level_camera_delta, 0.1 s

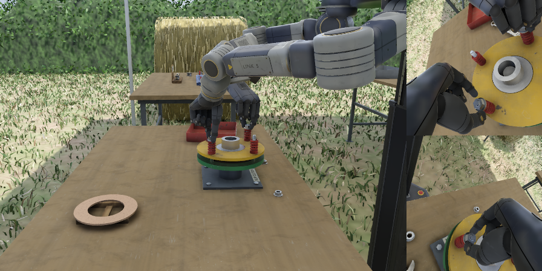R 136 272 1054, 0 100 0, 58 0 -82, 5, tips 15 33 124, 15 62 125, 7 44 69, -10 41 61, -22 40 56. L 20 272 932, 0 100 0, 29 0 -96, 14, tips 15 -26 124, 15 -67 125, 6 -44 74, -10 -40 66, -22 -39 59. Base. Camera 424, 0 28 96, 100 1 0

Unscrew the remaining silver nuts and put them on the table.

R500502501501453500495t501505499i501492498m500500500r500500500l500500500 L501502500500546500499t500500500i500500500m500501500r500500500l500500499 B500500500
